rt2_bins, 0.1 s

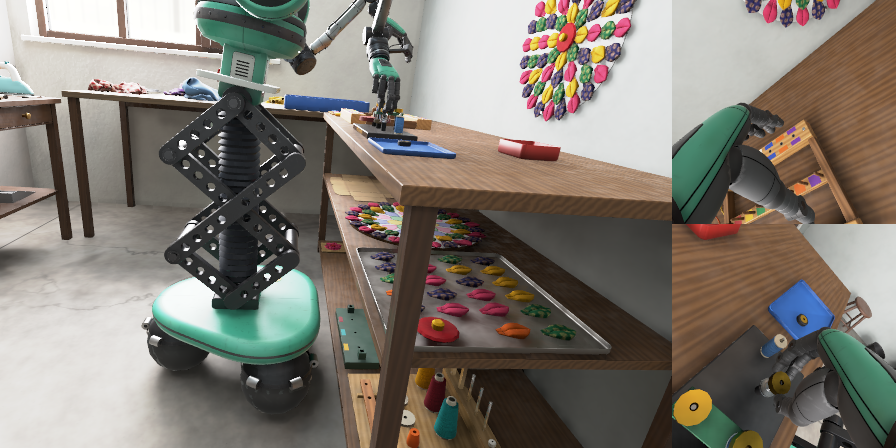R 376 -3 882, -2 0 -100, 21 -98 0, 20, tips 8 30 123, 25 64 126, 5 66 126, -10 42 58, -21 41 52. L 470 391 1051, 0 0 -100, -100 0 0, 96, tips 15 12 123, 21 -106 124, 4 -106 125, -13 -107 122, -28 -104 102. Base. Camera 119 -1169 916, 12 94 -31, 99 -10 9

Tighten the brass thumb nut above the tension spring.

0 128 127 128 128 128 128 245 129 139 123 127 122 126 128 124 126 128 128 127 127 128 126 128 128 128 128 128 128 0 128 128 128 128 128 128 128 128 128 128 128 128 128 128 128 128 128 128
